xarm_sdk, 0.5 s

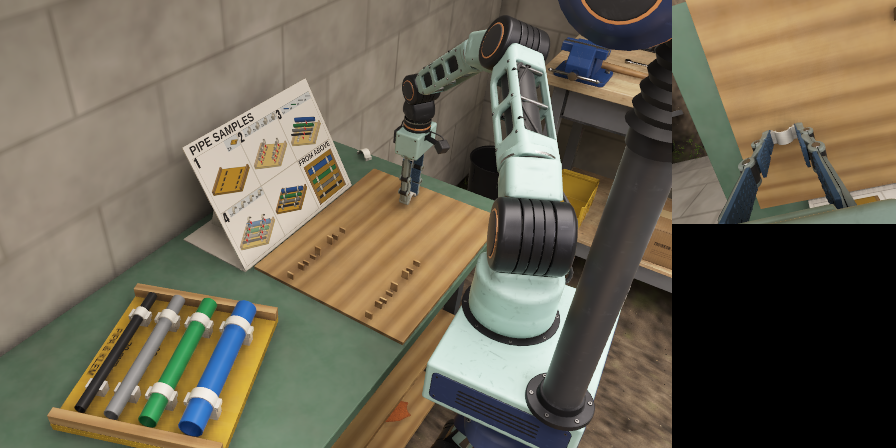R 402 -480 47, 0 0 -100, 6 100 0, 38. Base. Camera -70 749 943, 38 -69 -61, -87 -50 2
arm.set_servo_cartesian([402.2, -479.9, 47.4, -179.7, 0.0, 176.5])
arm.set_gripper_position(232)
base.move(0.0, 0.0, 0.0)

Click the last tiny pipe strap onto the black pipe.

arm.set_servo_cartesian([435.0, -400.6, 97.7, -180.1, -0.1, 187.6])
arm.set_gripper_position(178)
